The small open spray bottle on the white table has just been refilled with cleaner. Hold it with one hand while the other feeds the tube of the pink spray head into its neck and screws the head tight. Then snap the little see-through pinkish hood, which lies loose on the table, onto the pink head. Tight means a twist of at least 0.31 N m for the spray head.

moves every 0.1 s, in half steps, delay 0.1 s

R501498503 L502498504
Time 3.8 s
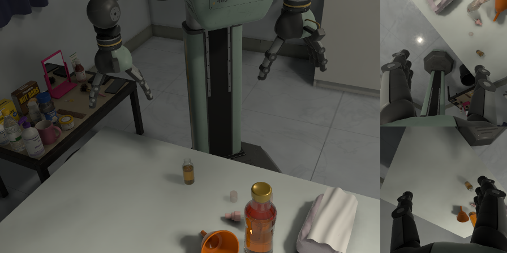C536 R448635478500600500595500531126t500425645i523574647m500574647r477574647e407540536 L556616467500600500405500469126t500576645i523426647m500426647r477426647e592534535

R501502503 L502502504
R501512503e502514497 L501512503e495518497
R501526503e502528497 L501526503e494532498
R501538503e502540497 L501540503e497542498
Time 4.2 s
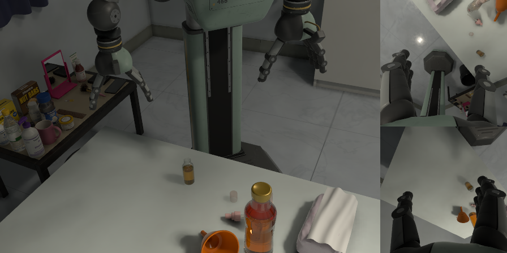C536 R448637478500600500595500531126t500425645i523574647m500574647r477574647e407541536 L556618467500600501405500469126t500576645i523426647m500426647r477426647e592535535

R501546503e502544494 L501548503e500546496
R502546504e500544493 L502548504e500546496
R502540504e500542496 L502540504e497544498
R501536503e501540498 L502536504e496542500
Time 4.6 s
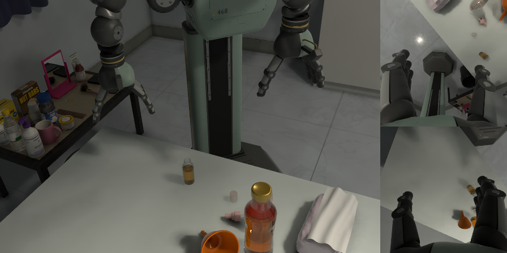C536 R448647478500600500595500531126t500425645i523574647m500574647r477574647e407551536 L556628467500600501405500470126t500576645i523426647m500426647r477426647e592545534

R501536503e502540497 L501536503e496542500
R501538503e502540497 L501538503e495544497
R502538501e502540497 L501538503e495544497
R502538501e502540497 L502540504e497544498
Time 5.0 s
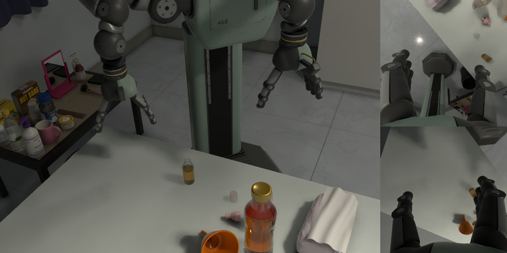C536 R448656478500600500595500531126t500425645i523574647m500574647r477574647e407559536 L556637467500600501405500469126t500576645i523426647m500426647r477426647e592553534

R501540503e502542497 L502542504e497544498
R501536503e501540498 L501538503e496542500
R501536503e501540498 L501536503e494542498
R501534503e501538498 L501534503e494542498
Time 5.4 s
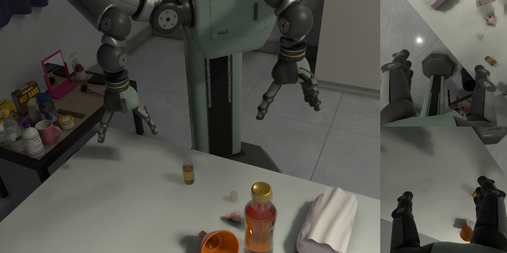C536 R448664478500600500595500531126t500425645i523574647m500574647r477574647e407568536 L556645467500600501405500469126t500576645i523426647m500426647r477426647e592562534

R501526503e504534500 L501526503e492538502
R501512503e504522500 L502514504e492524502
L502502504
hold
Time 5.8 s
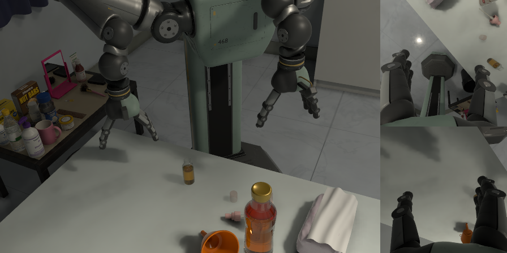C536 R448669478500600500595500531126t500425645i523574647m500574647r477574647e407575537 L556651467500600501405500469126t500576645i523426647m500426647r477426647e592569535

hold
hold
R506500502500498500500 L501500503499494502500
R524500503497486498500t500503500i500496500m500496500r500496500 L499504513492458509500t500496500i500504500m500504500r500504500
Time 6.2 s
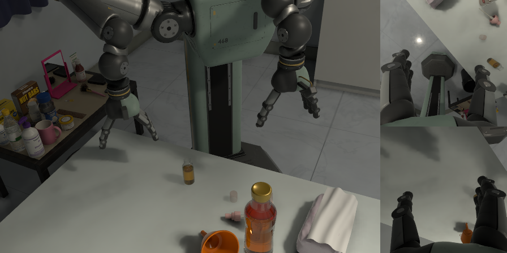C536 R448669478500600500595500531126t500425645i523574647m500574647r477574647e407575537 L556651467500600501405500469126t500576645i523426647m500426647r477426647e591569535

R548498506494472494500t500507500i500493500m500493500r500493500 L498506522485418516500t500493500i500507500m500507500r500507500
R573496504494468491500t500510500i500490500m500490500r500490500 L498508529483402523500t500490500i500510500m500510500r500510500
R591498498494466491500t500511500i500490500m500490500r500490500 L492510535485398528500t500489500i500511500m500511500r500511500
R599500489494466491500t500509499i500489499m500489499r500489499 L487514539489400533500t500490500i500511500m500511500r500511500
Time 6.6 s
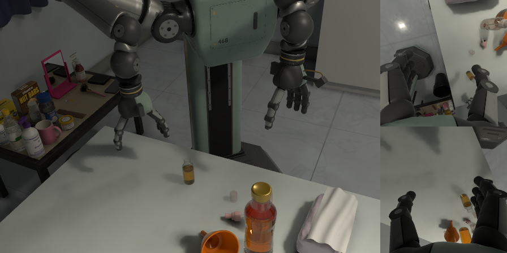C536 R457669478504600497589498546118t500431646i523567647m500567647r477567647e409575535 L555652470492599490431487428119t500569645i523433647m500433647r477433647e609573536

R602498481492468490500t500507500i500489500m500489500r500489500 L483516542492402535500t500492500i500511500m500511500r500511500e578542511
R599498470492468490500t500506500i500489500m500489500r500489500 L478518546496404540500t500494500i500511500m500511500r500511500e565544510
R596498461492466490500t500506500i500489500m500489500r500489500 L475520548498404544500t500494500i500511500m500511500r500511500e557548507
R594498448494466491500t500507500i500489500m500489500r500489500 L471524546501404550500t500494500i500511500m500511500r500511500e547552504
